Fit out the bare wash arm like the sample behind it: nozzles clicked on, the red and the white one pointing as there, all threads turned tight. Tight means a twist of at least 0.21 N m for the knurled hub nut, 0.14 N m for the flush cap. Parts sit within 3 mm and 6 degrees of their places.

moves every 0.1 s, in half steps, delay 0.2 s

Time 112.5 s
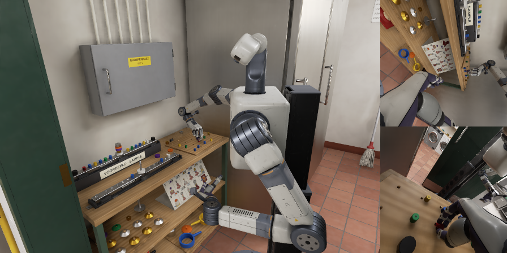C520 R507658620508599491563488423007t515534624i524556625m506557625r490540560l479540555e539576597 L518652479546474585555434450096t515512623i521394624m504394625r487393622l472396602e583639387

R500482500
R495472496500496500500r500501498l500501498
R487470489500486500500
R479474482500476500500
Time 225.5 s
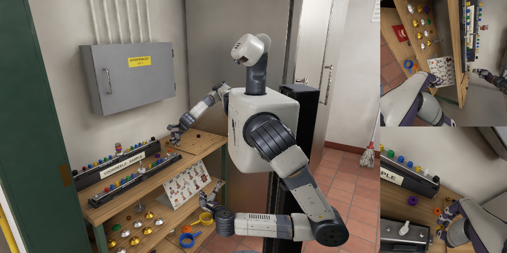C520 R468643565493599510444488582007t515533624i524554626m506556625r490543556l478542551e538570596 L514652465523474594566434466096t515512623i521394624m504394625r487393622l472396602e600639392

R452508435500480500500t501513496
R464514449499484498500e437500483
R477512465497490499500i498492497m500494497e456498485
R489506483
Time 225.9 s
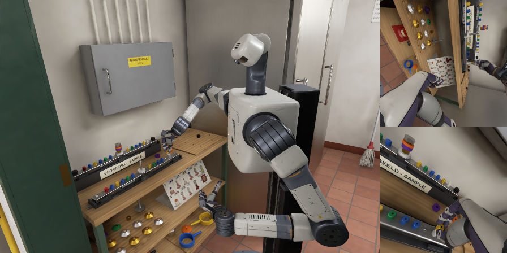C520 R458645550492599509433488573007t515533624i524554626m506556625r490543556l478542551e521572593 L514652465523474594566434465096t515512623i521394624m504394625r487393622l472396602e600639392

R498502496500500500500
hold
R501500502
hold
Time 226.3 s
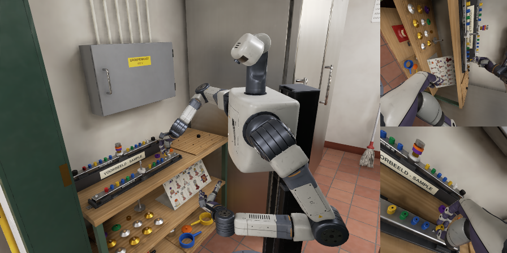C520 R456646548492599509432488573007t515533624i524554626m506556625r490543556l478542551e518571592 L514652465523474594566434466096t515512623i521394624m504394625r487393622l472396602e600639392

hold
R498514501t501518493i498490496m500492496
R498528501t501520493i497489496m500491496
R498528501
R498520501
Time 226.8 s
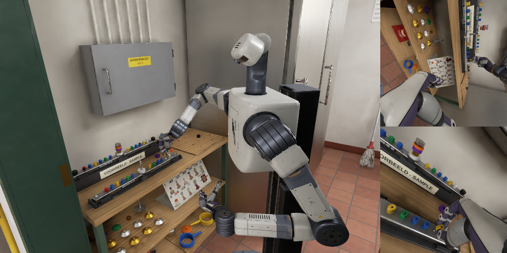C520 R456649548492599509432488573006t515533624i524554626m506556625r490543556l478542551e517572591 L514652465523474594566434465096t515512623i521394624m504394625r487393622l472396602e600639392

R498514501495500496500
R497512504488500490500
R497514506486500487500
R498516505487500489500
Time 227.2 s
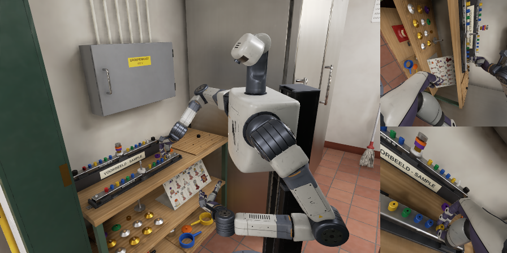C520 R455651548495600505432493573006t514533624i523554626m507556625r490543556l478542551e517572591 L514652465523474594566434465096t515512623i521394624m504394625r487393622l472396602e600639392

R503516501503500501500
R509516495518500513500
R511518492527500522500
R511518492525500521500e457514482
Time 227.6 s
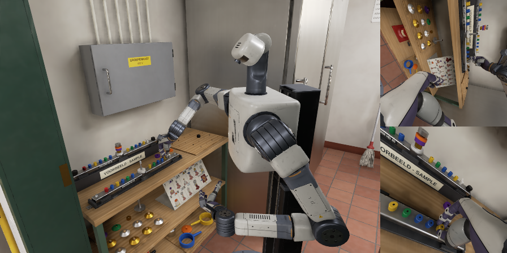C520 R455652548494600507432491573006t514533624i523554626m507556625r490543556l478542551e517573591 L514652465523474594567434465096t515512623i521394624m504394625r487393622l472396602e600639392

R506518499505500504500e482500491
R499518507485500485500e513486507
R497516511475500475500
R497514508476500476500
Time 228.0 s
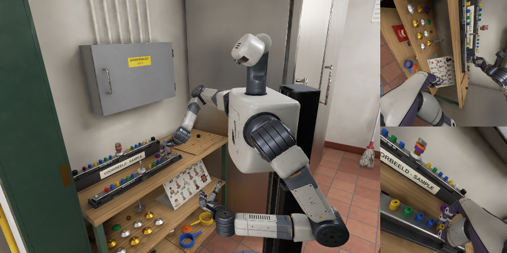C520 R456653548489599512433483572006t514534624i523554626m507557625r490543556l478542551e514573590 L514652465523474594566434465096t515512623i521394624m504394625r487393622l472396602e600639392

R502514504492500493500
R506514499509500509500
R505510497512500510500
R504504498
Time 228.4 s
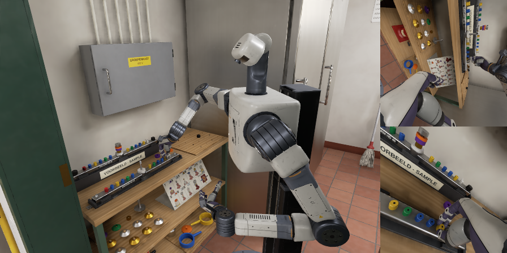C520 R456653548493600506432491573006t514534624i523554626m507556625r490543556l478542551e516572591 L514652465523474594567434465096t515512623i521394624m504394625r487393622l472396602e600639392

R503500501
R501498502
hold
hold
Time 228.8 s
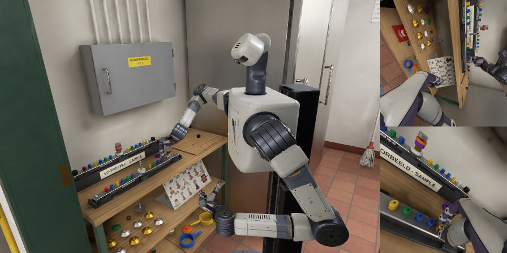C520 R456652548492599509432488572006t514534624i523554626m507557626r490543556l478542551e515572590 L514652465523474594566434465096t515512623i521394624m504394625r487393622l472396602e600639392

R500500500t501510497i499494498m499495498
Rt500501500i500499500m500499500
R500498500t500498500i500502500m500502500
R498494501t500496500i500504500m501504500
R497480499t500490499i500514499m500512499r500499502l500499501
R499466503t501482499i499521498m500518499r500497503l501497503
R499468523t501488500i499516499m500513499r500499505l500499504
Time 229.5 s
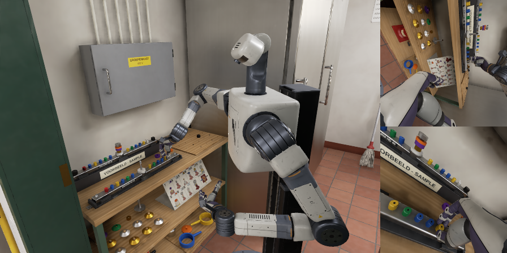C520 R455652548492599509432488573014t514530624i524558626m507560626r490543556l478542551e516572591 L514652465523474594566434465096t515512623i521394624m504394625r487393622l472396602e600639392

R496474549499500498500t500496501i500507500m500506500r500499503l500499503
R494478580496500497500r500501505l500501504
R495478602496500497500r500499505l501499504
R494480614496500497500t500501500l501499504
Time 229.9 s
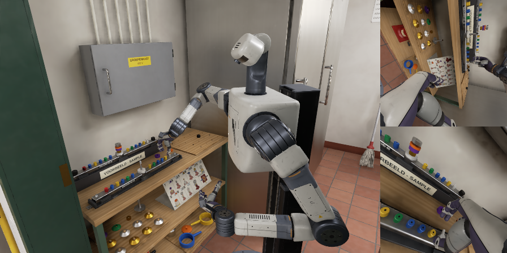C520 R455645557493599508432490573042t515518625i524576625m507575625r490541561l478540556e527570594 L514652465523474594566434465096t515512623i521394624m504394625r487393622l472396602e600639392

R494482614495500496500r500500502
R492480615495500496500r500500501
R491484613496500497500e555506501
R495496598496500497500e536508499
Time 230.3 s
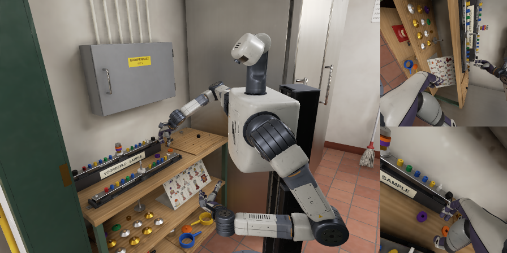C520 R454641578496600505432494573041t515519625i524575625m507575625r490541565l479539559e543569597 L514652465523474594566434465096t515512623i521394624m504394625r487393622l472396602e600639392

R497514581e518506500
R495534581499500498500e502500499
R494550589498500496500e491500500
R495548581
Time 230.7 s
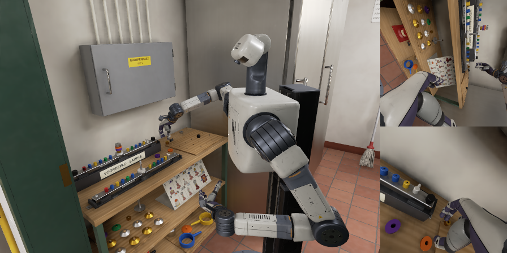C520 R452643600498600502432497573041t515519625i524575625m507575625r490540566l479539560e548571597 L514652465523474594566434465096t515512623i521394624m504394625r487393622l472396602e600639392

R496540565497500499500
R497528547
R498518530499500498500
R499508516
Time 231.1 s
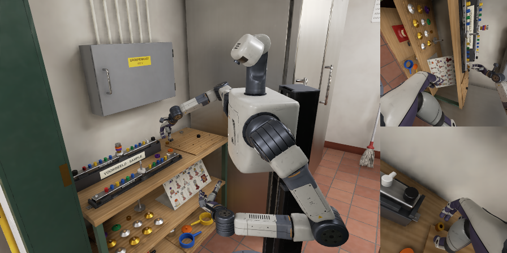C520 R451651614500600500431500573041t515519625i524575625m507575625r490540566l479539560e545570597 L514652465523475594566434466096t515512623i521394624m504394625r487393622l472396602e600640392

hold
R500500500
hold
hold
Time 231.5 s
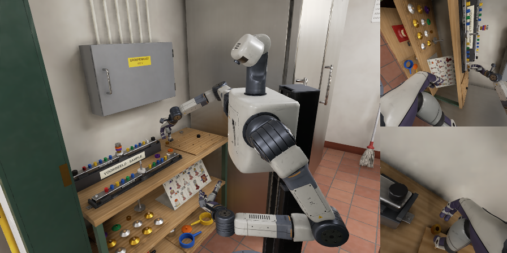C520 R451653616500600500431500573041t515519625i524575625m507575625r490540566l479539560e544570597 L514652465523474594566434466096t515512623i521394624m504394625r487393622l472396602e600640392

R503518501t500505500i500495500m500495500
R503534501
R501534502t500505500i500495500m500495500
R500524500t500505500i500495500m500495500
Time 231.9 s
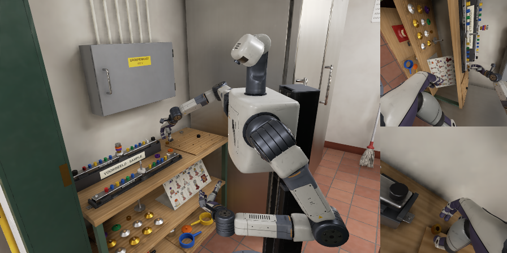C520 R452655616500600500432500573036t515521625i524573625m507572625r490540566l479539560e543570597 L514652465523474594566434465096t515512623i521394624m504394625r487393622l472396602e600640392

R500512500t500505500i500495500m500495500
R500504500t500505500i500495500m500495500
Rt500505500i500495500m500495500
Rt500505500i500495500m500495500
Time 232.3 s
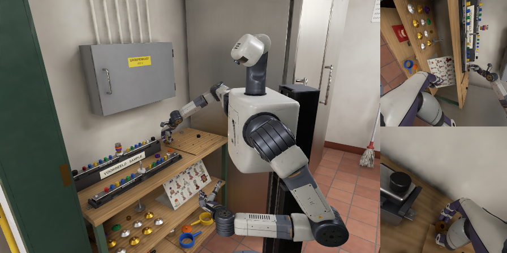C520 R451659616500600500432500573024t515527625i524566625m507566625r490540566l479539560e541571597 L514652465523474594566434465096t515512623i521394624m504394625r487393622l472396602e600640392

Rt500502500i500495500m500495500
Rt500504498i500498499m500499499
Rt501510497i499497498m499497498r500500498l500500498
Rt501516495i499495498m499495497r500500497
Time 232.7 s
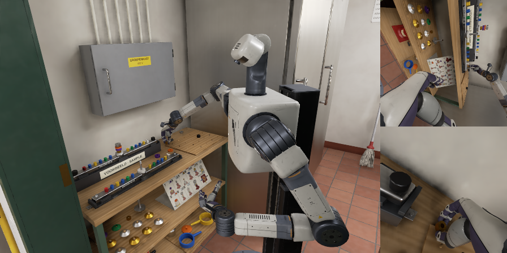C520 R451659616500600500432500573018t515529625i524562626m507562626r490540566l479539560e541571597 L514652465523474594566434465096t515512623i521394624m504394625r487393622l472396602e600640392

Ri499493498l501500497
Rt501514496m500494498r500500497
R500500500r500500497l501501497
hold
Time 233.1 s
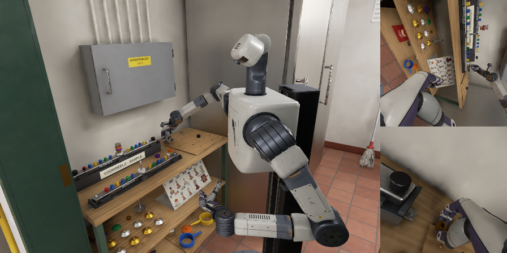C520 R451659616500600500432500573016t515532624i524563625m506562625r490540563l479539557e541571597 L514652465523474594566434465096t515512623i521394624m504394625r487393622l472396602e600640392

Rr500500497l500500498
R500494500l500500498
R500482500r500501497l500500498
R498470492
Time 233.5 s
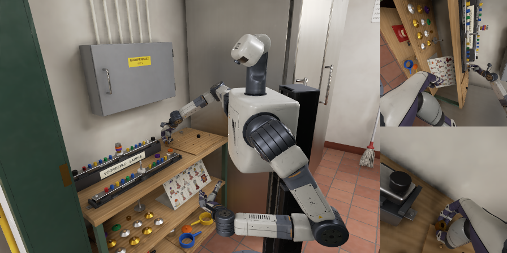C520 R451659616500600500431500573016t515531624i524563625m506562625r490540559l479539554e541571597 L514652465523474594566434465096t515512623i521394624m504394625r487393622l472396602e600640392

R496460475
R490448455500502500500r499501499l500501499
R484432434
R481428424500502500500
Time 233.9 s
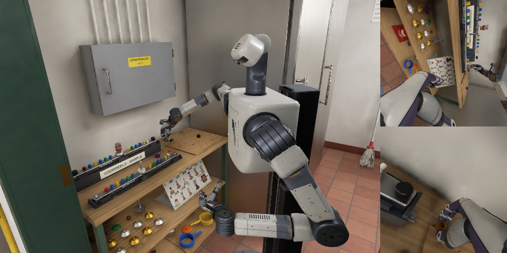C520 R450651611500600500432500573016t515531624i524563625m506562625r490541557l479540552e544570597 L514652465523474594566434465096t515512623i521394624m504394625r487393622l472396602e600640392

R480434423r500501499l500501499
R480454418500502500500
R474474403
R471488389500502500500
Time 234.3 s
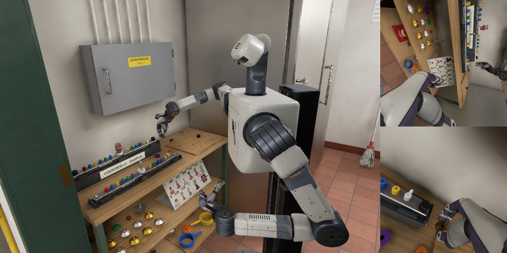C520 R446637593500600500433500574016t515532624i524563625m506562625r490543556l478541551e542570597 L514652465523474594566434465096t515512623i521394624m504394625r487393622l472396602e600640392

R470494387e424488488 Le500498500
R471494384499502498500
R471492389500504500500
R475496387
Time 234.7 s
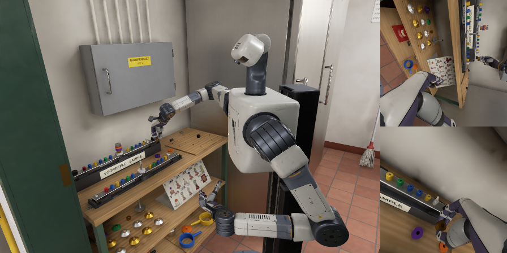C520 R441636572500600501434499575016t515532624i524563625m506562625r490543556l478541551e528568594 L514652465523474594566434465096t515512623i521394624m504394625r487393622l472396602e600639392

R473494388500502500500
R472494386499502498500
R470494387e402488447
R471494389500502500500e406488441
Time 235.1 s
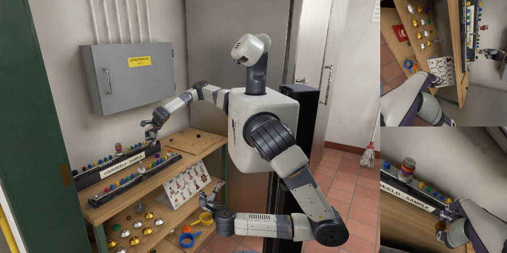C520 R435635549500600501436499576016t515532624i524563625m506562625r490543556l478541551e508566587 L514652465523474594566434466096t515512623i521394624m504394625r487393622l472396602e600639392

R472494390500504500500e408492433
R474494394e416498431
R479498412e434498438
R484500431 Le500502500
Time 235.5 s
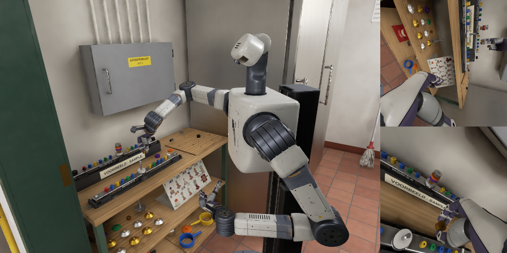C520 R430634526500600501437500578016t515532624i524563625m506562625r490543556l478541551e489564574 L514652465523474594566434465096t515512623i521394624m504394625r487393622l472396602e600639392

R488500452498502501500t502513496i498492497
R493500470
hold
hold
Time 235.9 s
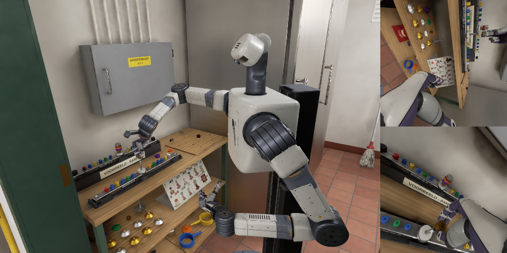C520 R427633515500600500438500578015t515531624i524562625m506562625r490543556l478541551e482565566 L514652465523474594566434465096t515512623i521394624m504394625r487393622l472396602e600639392

R500500500
hold
hold
R502504499
R504508500
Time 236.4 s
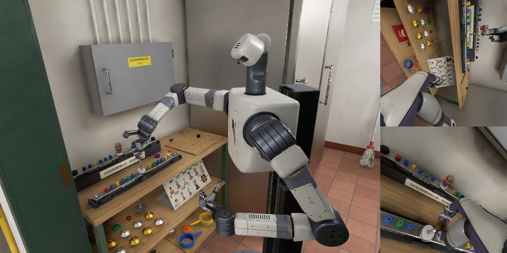C520 R427634514500600500438500578015t515531624i524563625m506561625r490543556l478541551e482565565 L514652465523474594566434465096t515512623i521394624m504394625r487393622l472396602e600639392

R504512500
R503512501
R500512500
R500510500
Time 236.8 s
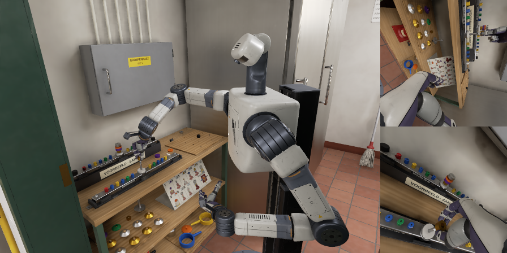C520 R428636514500600500438500578015t515531624i524563625m506561625r490543556l478541551e481566565 L514652465523474594566434465096t515512623i521394624m504394625r487393622l472396602e600639392

R500512500
R500512500
R500512500t500513496i499492498
R500512500
